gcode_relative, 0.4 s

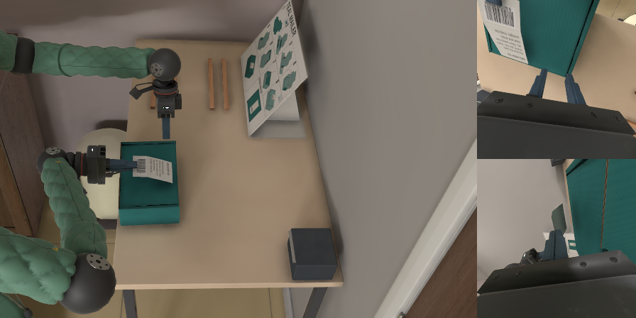R 633 156 915, 100 -3 -9, -9 0 -100, 0. L 731 274 926, -1 -25 -97, 2 97 -25, 36. Camera 679 -881 2097, 16 65 -74, 99 -14 8

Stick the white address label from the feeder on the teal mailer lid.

T1 G91 G1 X-3.6 Y1.7 Z-3.1
T2 G91 G1 X-0.1 Y-0.3 Z0.2
